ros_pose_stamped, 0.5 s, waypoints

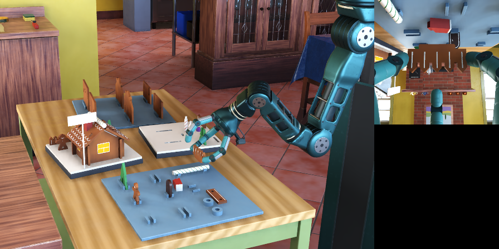R 493 -232 131, 76 -29 -59, 59 70 41, 75, tips 0 -50 153, 44 26 152, -31 18 151. Base. Camera 1558 826 783, -65 -67 -36, -72 69 2
pose: {position: {x: 0.4930, y: -0.2321, z: 0.1305}, orientation: {x: 0.387, y: 0.802, z: 0.038, w: 0.453}}
gripper: {position: 0.0746}
thumb: {thumb_x: 0.0000, thumb_y: -0.0500, thumb_z: 0.1526}
index: {index_x: 0.0442, index_y: 0.0255, index_z: 0.1524}
middle: {middle_x: -0.0309, middle_y: 0.0179, middle_z: 0.1507}
base: {forward: 0.0000, left: 0.0000, turn_left: 0.000}

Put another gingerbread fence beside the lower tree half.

pose: {position: {x: 0.3893, y: -0.3016, z: 0.1418}, orientation: {x: 0.372, y: 0.812, z: 0.040, w: 0.449}}
gripper: {position: 0.0600}
thumb: {thumb_x: 0.0000, thumb_y: -0.0405, thumb_z: 0.1516}
index: {index_x: 0.0326, index_y: 0.0187, index_z: 0.1513}
middle: {middle_x: -0.0319, middle_y: 0.0179, middle_z: 0.1517}
base: {forward: -0.0002, left: 0.0000, turn_left: 0.000}
